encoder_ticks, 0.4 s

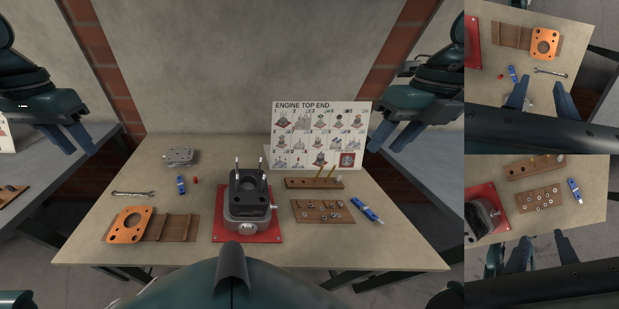R joints 125 70 -100 111 -70 107 -137, 377 -332 320, 0 0 -100, -1 -100 0, 41. L joints 111 70 -84 112 107 -110 42, 375 331 315, 0 -1 -100, 5 100 -1, 40. Torso joints 351. Base. Head 0 41. Camera 114 0 527, 75 0 -66, 0 -100 0
3469,2843,908,3309,1247,3260,492,41,3312,2850,1087,3317,3268,791,2520,40,351,0,0,2048,2047,2517

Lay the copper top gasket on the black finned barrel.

3468,2843,907,3307,1247,3261,490,41,3310,2848,1086,3315,3266,793,2520,40,351,-33,21,2047,2047,2517
